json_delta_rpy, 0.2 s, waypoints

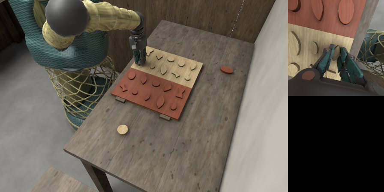R 456 -99 45, 11 -5 -99, -97 20 -12, 20. Base. Camera 754 -955 852, -19 59 -78, 95 31 0

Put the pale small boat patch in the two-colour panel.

{"arm": {"position": {"x": 0.0, "y": 0.8, "z": -5.6}, "rotation": {"roll": 0.0, "pitch": 0.0, "yaw": 1.5}, "grip": 0.00}}
